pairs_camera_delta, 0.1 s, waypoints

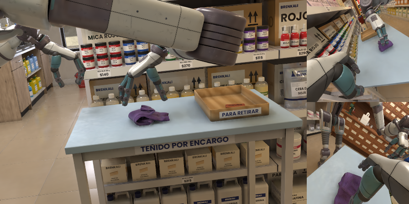R -33 -12 1188, 10 96 28, -99 11 -2, 119, tips 21 -14 152, 30 130 154, 6 130 155. L -335 -83 1314, 11 95 29, -91 21 -36, 45, tips 21 -25 153, 30 -91 155, 6 -91 154. Base. Camera 406, -9 -95 -28

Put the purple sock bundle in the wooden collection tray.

R: position x=+0 y=+1 z=+0 thumb thumb_x=+0 thumb_y=+0 thumb_z=+0 index index_x=+0 index_y=+0 index_z=+0 middle middle_x=+0 middle_y=+0 middle_z=+0 | L: position x=+0 y=+0 z=+0 rotation rx=+0.0 ry=+0.0 rz=+0.1 grip=+1 thumb thumb_x=+0 thumb_y=+0 thumb_z=+0 index index_x=-1 index_y=-1 index_z=+0 middle middle_x=+0 middle_y=-1 middle_z=+0 | base forward=+0 left=+0 turn_left=+0.0
